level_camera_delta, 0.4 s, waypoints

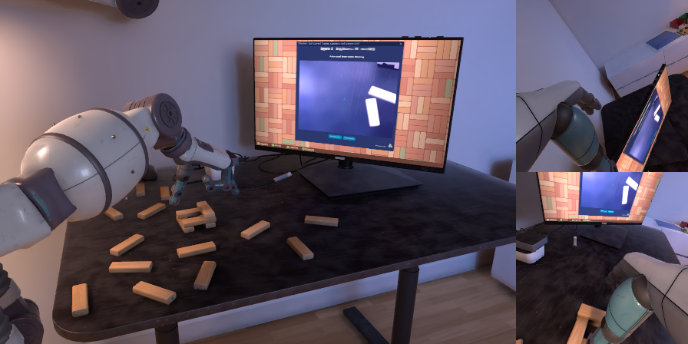R -122 351 879, -12 94 32, 93 0 37, 85, tips 21 -14 152, 21 128 153, 9 55 93. L 101 -175 1161, 0 100 0, -86 0 -50, 119, tips 21 14 152, 30 -130 154, 6 -130 154. Camera 424, 0 32 95, 100 1 0

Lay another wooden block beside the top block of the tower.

R449488541494468498484t500511501i500491501m500500500 L500500500t500500500i500500500m500500500
